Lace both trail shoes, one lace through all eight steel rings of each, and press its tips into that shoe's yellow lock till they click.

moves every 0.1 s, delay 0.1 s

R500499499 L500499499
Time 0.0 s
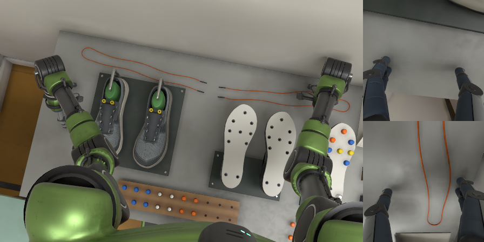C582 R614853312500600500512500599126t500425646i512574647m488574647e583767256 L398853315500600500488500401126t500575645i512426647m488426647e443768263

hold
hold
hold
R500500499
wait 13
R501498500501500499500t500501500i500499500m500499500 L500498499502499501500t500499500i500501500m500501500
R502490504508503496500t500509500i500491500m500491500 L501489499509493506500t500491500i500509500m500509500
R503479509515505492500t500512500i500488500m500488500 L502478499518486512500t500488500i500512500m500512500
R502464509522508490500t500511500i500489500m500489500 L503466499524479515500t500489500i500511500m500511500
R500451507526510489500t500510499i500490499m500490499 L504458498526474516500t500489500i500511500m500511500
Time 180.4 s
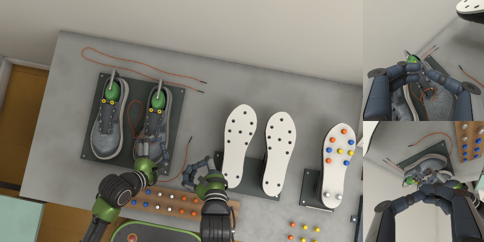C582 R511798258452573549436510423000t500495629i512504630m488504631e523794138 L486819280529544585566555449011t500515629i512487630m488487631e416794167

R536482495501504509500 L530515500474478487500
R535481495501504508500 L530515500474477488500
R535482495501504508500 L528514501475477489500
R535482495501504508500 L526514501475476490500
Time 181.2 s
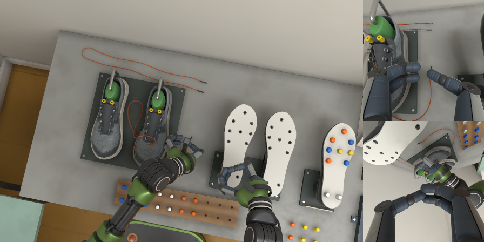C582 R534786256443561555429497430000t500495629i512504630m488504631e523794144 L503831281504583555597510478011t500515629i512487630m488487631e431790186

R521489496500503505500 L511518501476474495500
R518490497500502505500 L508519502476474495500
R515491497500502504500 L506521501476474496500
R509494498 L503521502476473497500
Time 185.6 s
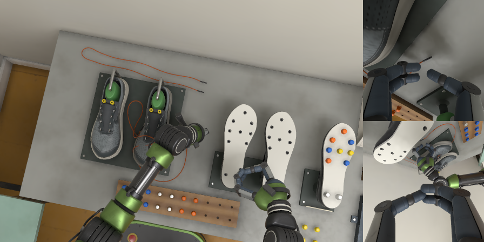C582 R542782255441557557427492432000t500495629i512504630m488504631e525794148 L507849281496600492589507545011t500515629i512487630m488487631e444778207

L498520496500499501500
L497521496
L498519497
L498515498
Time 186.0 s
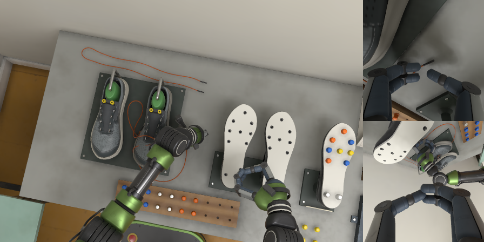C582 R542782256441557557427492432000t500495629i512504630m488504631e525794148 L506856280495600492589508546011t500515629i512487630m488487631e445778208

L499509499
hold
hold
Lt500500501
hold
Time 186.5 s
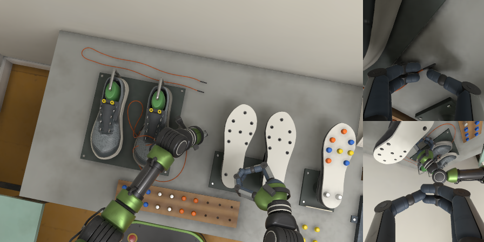C582 R542782255441557557427492432000t500495629i512504630m488504631e525794148 L506858280496600492589507546010t500514629i512487630m488487631e445777208

hold
Lt500501501
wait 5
Lm500501500
Lt500496500i500504500m500505500
hold
Lt500495500i500504500m500505500
Lt500496501i500505501m500505500
Lt500496501m500505500
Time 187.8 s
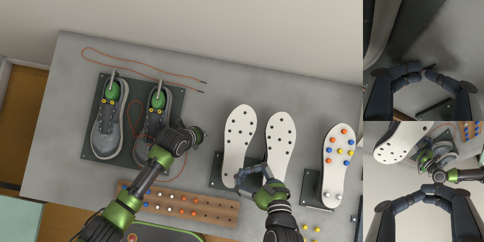C582 R542782256441557557427492432000t500495629i512504630m488504631e525794148 L506858280496600492589508546001t500510629i512490630m488491631e445778208

L500500499t500496500i500505500
Lt500499499i500501499m500501499
Lt500497498i500503498m500503498
L499500499t500496498i500503498m500503498
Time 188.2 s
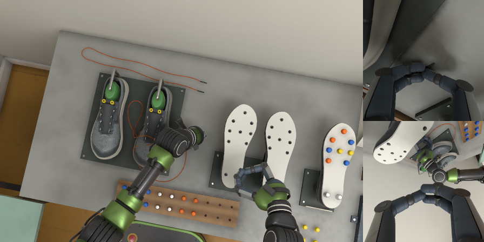C582 R542782255441557557427492432000t500495629i512504630m488504631e525794148 L506858280495600492589508546000t500506629i512494631m488495630e445777208

hold
hold
hold
Lm500503499
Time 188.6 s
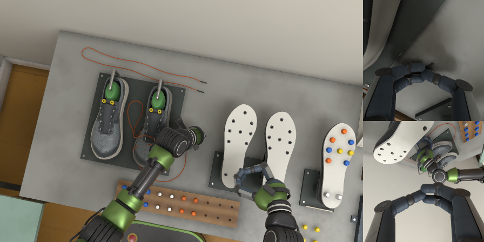C582 R542782256441557557427492432000t500495629i512504630m488504631e525794148 L506859280495600492589508546000t500504628i512494631m488496630e445777208

Lt500499499m500502499
hold
hold
hold
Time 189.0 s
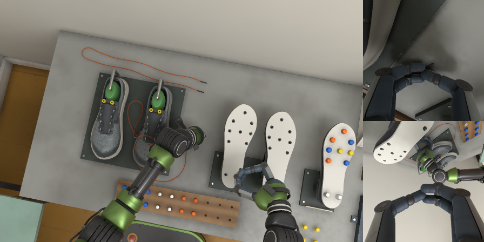C582 R542782256441557557427492432000t500495629i512504630m488504631e525794148 L506859280495600492589508546000t500504628i512494631m488496630e445777208

hold
hold
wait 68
R500499499 L499497499
R506499498500499501500 L499490499
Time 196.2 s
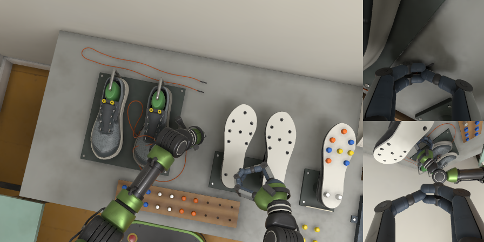C582 R542782255441557557427492432000t500495629i512504630m488504631e525794148 L506858280496600492589508546000t500504628i512494631m488496630e445777208

R514499496501498502500 L498480497500500498500
R522499494501497503500 L495469490501500495500
R528499493501496503500 L490461480502500490500
R531499492500496503500 L484454467503500484500
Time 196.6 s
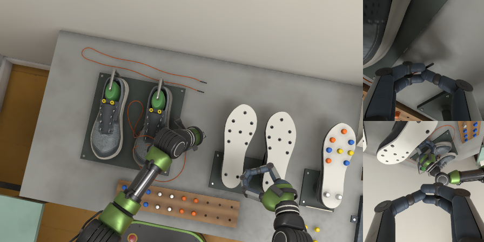C582 R549782254438555556429491430000t500495629i512504630m488504631e527793150 L505850278501600493589503546000t500504628i512494631m488496630e441782202

R534499492500496503500 L478450457503499479500
R535499492500496504500 L473447451503499475500
R536499492501495504500 L469446452503498474500
R536499492501495504500 L463446457503496473500
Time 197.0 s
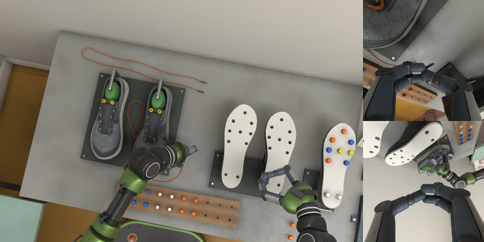C582 R561782252432552553433488427000t500495629i512504630m488504631e534792155 L498832263527596498586477546000t500504628i512494631m488496630e424792181

R536499492501495504500 L456447465502493474500
R536500492500495504500 L447449476502489476500
R536500492500496503500 L441451485501487478500
R533499492501496503500 L438453493501485479500
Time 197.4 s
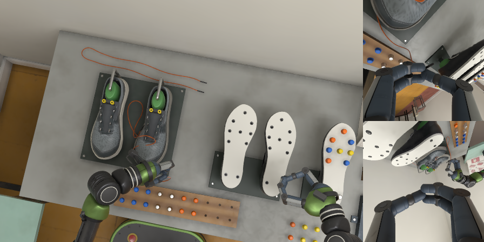C582 R574782250427548549438485423000t500495629i512504630m488504631e543790160 L482814253553585506570452554000t500504628i512494631m488496630e413794160

R530499493501496503500 L438453496501486480500
R525499494 L442449498503487480500
R520500495500498502500 L448443498506490481500
R512499497 L458437498509493482500
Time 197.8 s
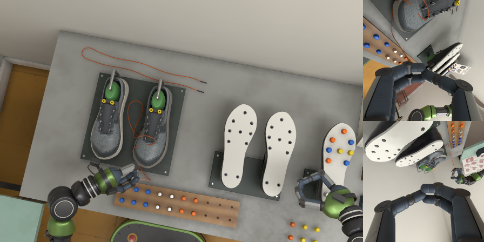C582 R583782248424545546442484420000t500495629i512504630m488504631e550788163 L463797252569570518548436561000t500504628i512494631m488496630e415792148

L466432498512496483500
R501499499500499500500 L474429498515499484500
R499499499 L479427498517501485500
L487425498518503487500
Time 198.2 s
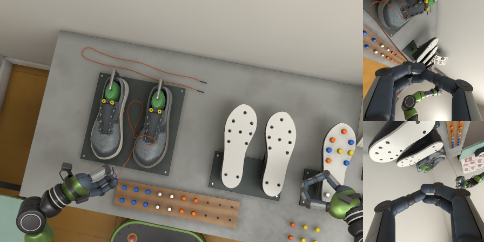C582 R585782247423544545443483420000t500495629i512504630m488504631e552787163 L453773252580551530532420550000t500504628i512494631m488496630e418792148

L496425497519505489500
L508426495521509493500
L520429494522512496500
L530432493523514499500
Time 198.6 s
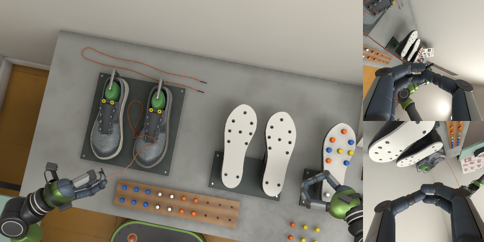C582 R585782247423545545443483420000t500495629i512504630m488504631e552787163 L455747251587536533528408526000t500504628i512494631m488496630e416794159

L538435493523515500500
L542437492523516501500
L543438492522516500500
L543438492521516499500
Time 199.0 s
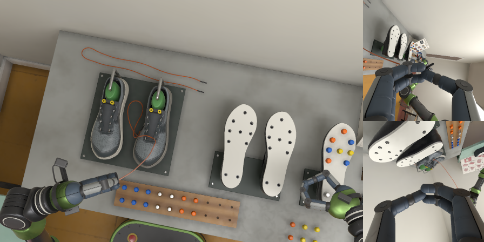C582 R585782248423545545443483420000t500495629i512504630m488504631e552787163 L469725249592530526532405495000t500504628i512494631m488496630e414792182

L543438492519515498500
L542439492517514498500
L541440492515514497500
L540442493512513497500
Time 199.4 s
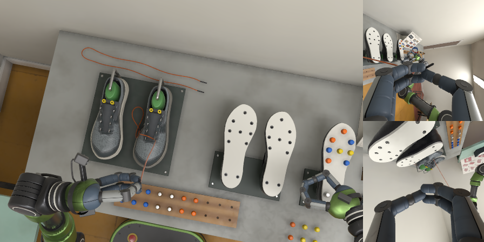C582 R585782248423545545443483420000t500495629i512504630m488504631e552787163 L484704247596524515528409470000t500504628i512494631m488496630e421784206

L539444493509512497500
L539446494506511498500
L538448495504510499500
L537451496502509500500
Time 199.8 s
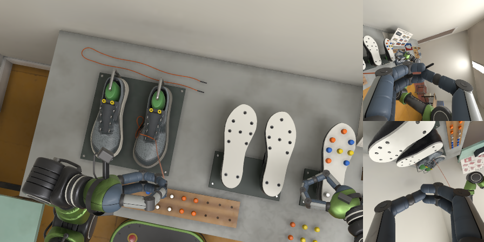C582 R585782247423545545443483420000t500495629i512504630m488504631e552787163 L499685245598522503521411459000t500504628i512494631m488496630e432770225

L536453496501509500500
L535455496499508500500
L533456497499508500500
L532458497498507500500
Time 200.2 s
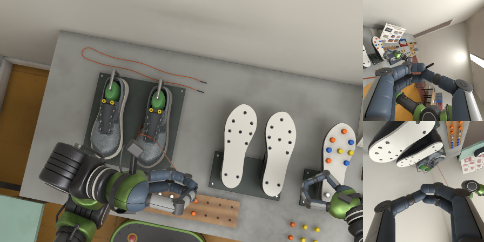C582 R585782247423545545443483420000t500495629i512504630m488504631e552787163 L512670244597523493517411457000t500504628i512494631m488496630e445756235

L530460497499507500500
L529462497499507500500
L528464497499506500500
L526465497498506500500
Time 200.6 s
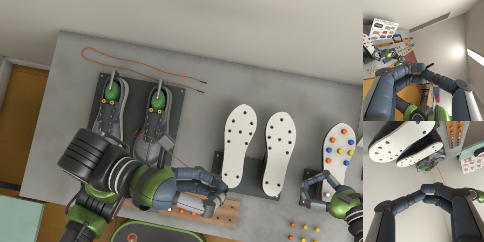C582 R585782247423545545443483420000t500495629i512504630m488504631e552787163 L523657244596523484514411457000t500504628i512494631m488496630e455742239

L525467498498505500500
L523469498499505500500
L521472497499505500500
L513480497
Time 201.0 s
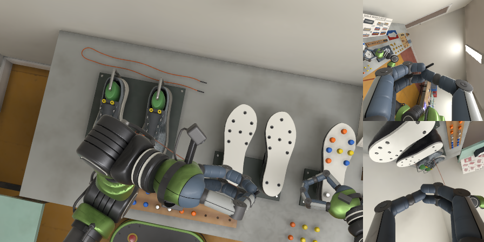C582 R585782247423545545443483420000t500495629i512504630m488504631e552787163 L531646244595523477512410458000t500504628i512494631m488496630e462730241

L506489498
hold
hold
hold
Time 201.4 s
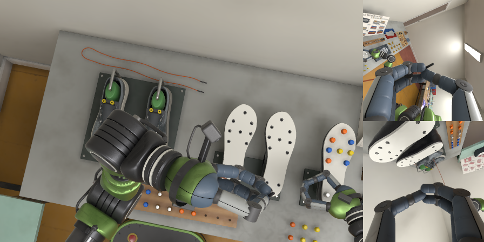C582 R585782247423545545443483420000t500495629i512504630m488504631e552787163 L534643243594523476511410458000t500504628i512494631m488496630e463728241

hold
hold
L498500498
hold
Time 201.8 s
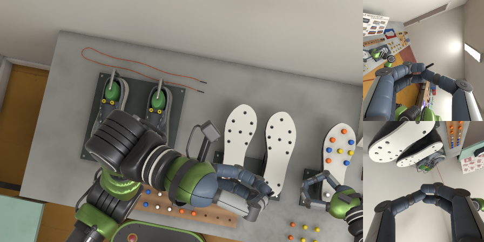C582 R585782247423544545443483420000t500495629i512504630m488504631e552787163 L534643243594523476511410458000t500504628i512494631m488496630e463728241

hold
hold
hold
hold
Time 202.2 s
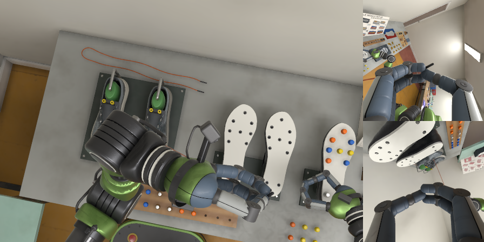C582 R585782247423545545443483420000t500495629i512504630m488504631e552787163 L533644243594523476511410458000t500504628i512494631m488496630e463728241

hold
L504491498500502500500
L511483498500503500500
L516477498499504501500
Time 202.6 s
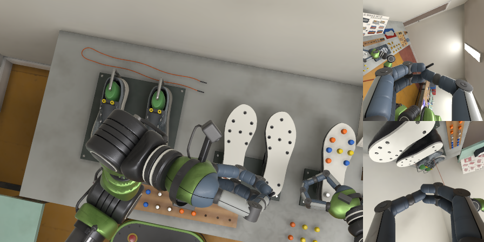C582 R585782247423545545443483420000t500495629i512504630m488504631e552787163 L535641243594523474511410458000t500504628i512494631m488496630e465725241

L517477498499504501500
L515479497499504500500
L513481498499503500500
L511483498499503500500
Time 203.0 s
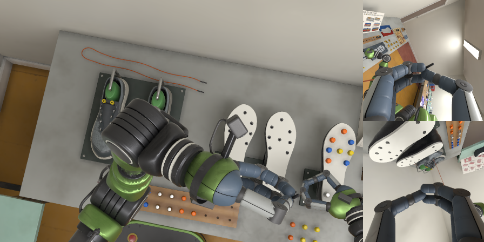C582 R585782247423544545443483420000t500495629i512504630m488504631e552787163 L541634243592524469510409459000t500504628i512494631m488496630e469717240

L510484498
L509486498500502500500
L508487498
L505491498500501499500
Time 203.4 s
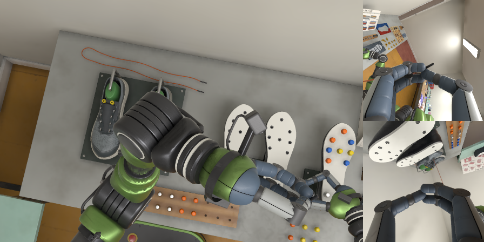C582 R585782247423545545443483420000t500495629i512504630m488504631e552787163 L545630243591524467509409459000t500504628i512494631m488496630e471711240

hold
hold
L498499499500500500500
hold
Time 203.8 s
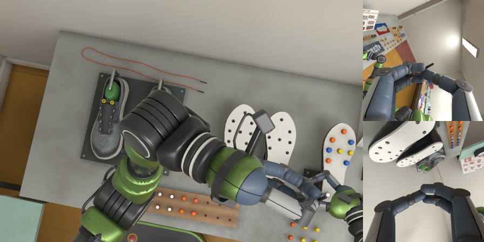C582 R585782247423544545443483420000t500495629i512504630m488504631e552787163 L546628243591523466508409459000t500504628i512494631m488496630e471710240

hold
hold
hold
hold
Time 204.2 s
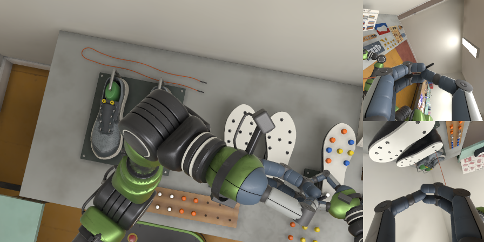C582 R585782247423544545443483420000t500495629i512504630m488504631e552787163 L546629243591524466508409459000t500504628i512494631m488496630e471709240

hold
hold
hold
hold
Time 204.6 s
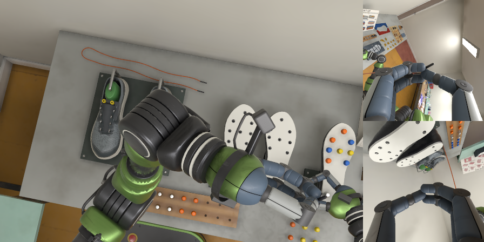C582 R585782247423545545443483420000t500495629i512504630m488504631e552787163 L546628243591523466508409459000t500504628i512494631m488496630e471709240

hold
hold
hold
hold
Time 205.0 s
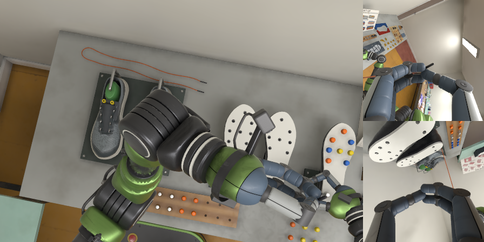C582 R585782247423544545443483420000t500495629i512504630m488504631e552787163 L546628243591523466508409459000t500504628i512494631m488496630e471709240

hold
hold
hold
hold
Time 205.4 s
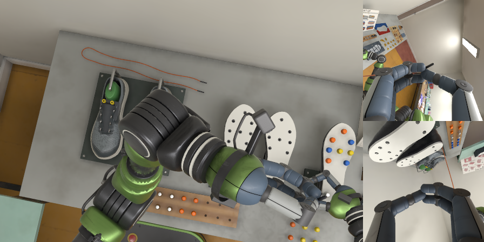C582 R585782247423544545443483420000t500495629i512504630m488504631e552787163 L546628243591523466508409459000t500504628i512494631m488496630e471709240

hold
hold
hold
hold
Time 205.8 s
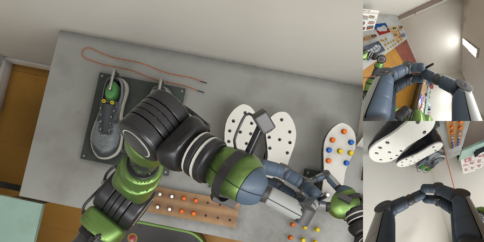C582 R585782247423544545443483420000t500495629i512504630m488504631e552787163 L546628243591523466508409459000t500504628i512494631m488496630e471709240

hold
hold
hold
hold
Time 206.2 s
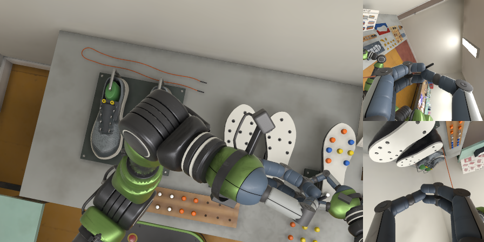C582 R585782247423544545443483420000t500495629i512504630m488504631e552787163 L546628243591523466508409459000t500504628i512494631m488496630e471709240

hold
hold
hold
hold
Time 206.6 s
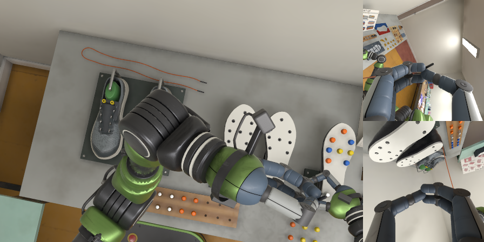C582 R585782247423544545443483420000t500495629i512504630m488504631e552787163 L546628243591523466508409459000t500504628i512494631m488496630e471709240

hold
hold
hold
hold
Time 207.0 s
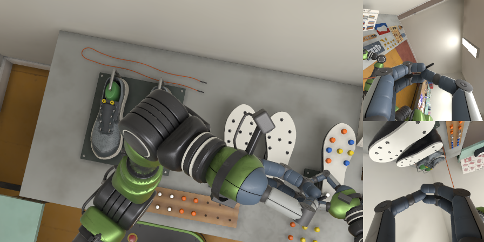C582 R585782247423544545443483420000t500495629i512504630m488504631e552787163 L546628243591523466508409459000t500504628i512494631m488496630e471709240

hold
hold
hold
hold
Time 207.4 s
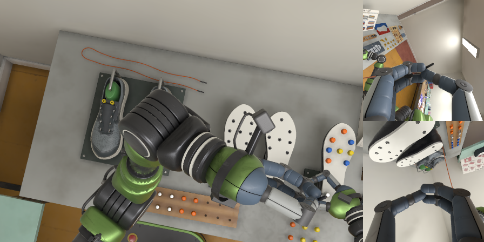C582 R585782247423544545443483420000t500495629i512504630m488504631e552787163 L546628243591523466508409459000t500504628i512494631m488496630e471709240

hold
hold
hold
hold
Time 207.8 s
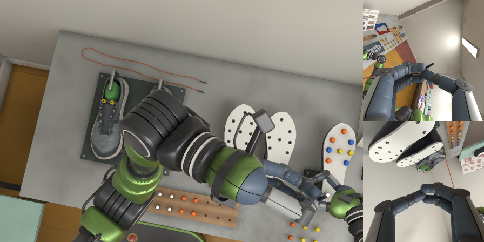C582 R585782247423544545443483420000t500495629i512504630m488504631e552787163 L546628243591523466508409459000t500504628i512494631m488496630e471709240

hold
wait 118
L490498502501499499500
L482496505503497499500
L475495509504495498500
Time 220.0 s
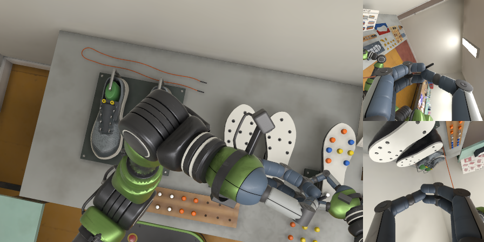C582 R585782247423544545443483420000t500495629i512504630m488504631e552787163 L545628243592523467508409459000t500504628i512494631m488496630e470710241

L472494510504494498500
L472494510504494497500
L472494509504494497500
L473495509505494497500
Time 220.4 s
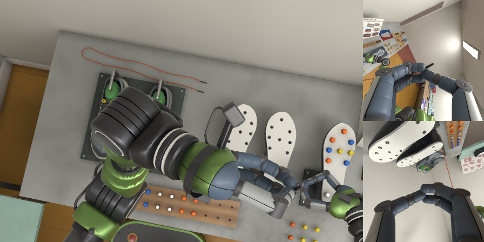C582 R585782247423545545443483420000t500495629i512504630m488504631e552787163 L536626247594522475509411455000t500504628i512494631m488496630e465710244

L473495510505494498500
L473495510505494498500
L472495510504494498500
L471495509504493497500
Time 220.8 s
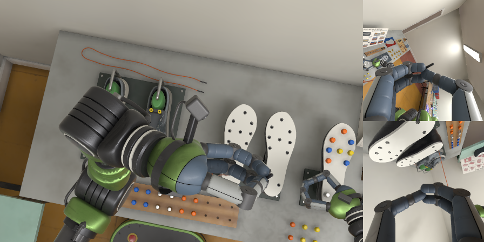C582 R585782247423544545443483420000t500495629i512504630m488504631e552787163 L528625251596521483510414451000t500504628i512494631m488496630e459711248

R496499500 L472496508505493497500
R487499502500502498500 L472496508505493497500
R475499504500503497500 L472497507505494498500
R464499506499505496500 L470497506505494498500
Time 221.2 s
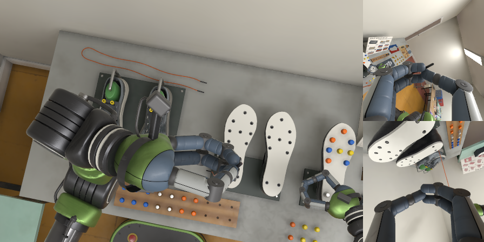C582 R583782248424545546442484420000t500495629i512504630m488504631e549788162 L519624254598519492512416447000t500504628i512494631m488496630e452712251

R457499507499506495500 L469498505505494498500
R454498508499506495500 L470499504506493497500
R454498508500506495500 L470501504506493498500
R455499508500505495500 L471503503506493498500
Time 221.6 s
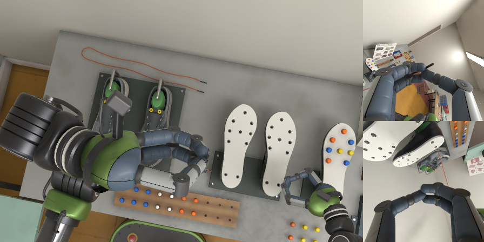C582 R569782251430550550436486424000t500495629i512504630m488504631e538792158 L509623257599516501514419443000t500504628i512494631m488496630e445713253

R455499508500506495500 L471504502505494498500
R455499508500506495500 L472507500505494498500
R456499508500506495500 L473509500505494499500
R460499507500505496500 L474513500504494499500
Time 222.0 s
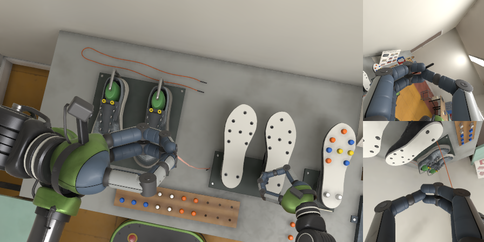C582 R554782254437554555430490429000t500495629i512504630m488504631e529793151 L499625258599514509517423439000t500504628i512494631m488496630e438717255

R466499506500504496500 L476515500503494499500
R478499503 L478518500502494499500
R489499501 L481520501501495500500
L482522501501495500500
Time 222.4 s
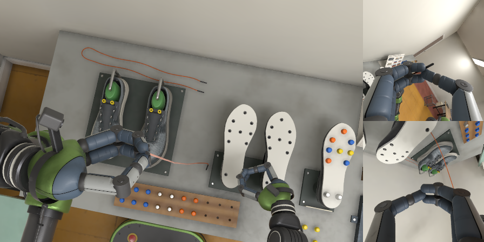C582 R543782256442557558427493432000t500495629i512504630m488504631e525794148 L491631258598512517520425437000t500504628i512494631m488496630e431724255

L484523501501496500500
L485524500500496500500
L486524500499497500500
L487525500499497500500
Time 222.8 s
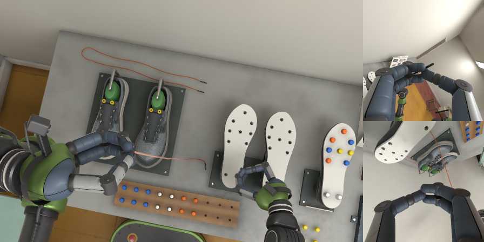C582 R543782256441557558427493432000t500495629i512504630m488504631e525794148 L486639259597512522524425438000t500504628i512494631m488496630e426732253

L488525501499497501500
L489525501499497501500
L489523501499497501500
L490521500499497500500
